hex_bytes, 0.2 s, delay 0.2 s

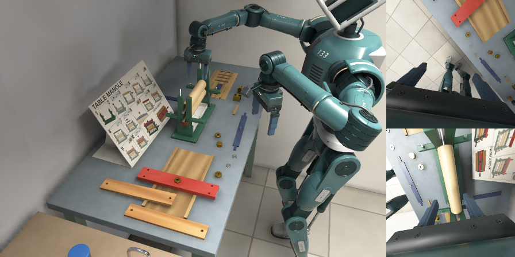R 19 711 1319, -1 100 1, -96 -1 29, 59. L 229 647 892, -1 100 0, -27 0 96, 110. Base. Camera 952, 0 61 80, 100 0 0

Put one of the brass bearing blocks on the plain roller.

67567C885801805510759800800800800800800000800800800
